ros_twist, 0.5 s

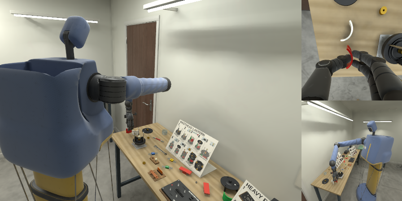R 738 -12 948, -3 -4 -100, -67 -74 5, 0, tips 0 -11 176, 15 9 177, -15 9 177. Base. Camera -682 -696 1780, 90 30 -32, 32 -95 3

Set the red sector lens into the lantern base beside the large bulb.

twist: {linear: {x: -0.033, y: -0.047, z: 0.131}, angular: {x: 0.09, y: -0.24, z: -0.22}}
gripper: {position: 0.000}
thumb: {thumb_x: 0.000, thumb_y: 0.000, thumb_z: 0.000}
index: {index_x: 0.000, index_y: 0.000, index_z: 0.000}
middle: {middle_x: 0.000, middle_y: 0.000, middle_z: 0.000}
cmd_vel: {linear: {x: 0.000, y: 0.000}, angular: {z: -0.002}}
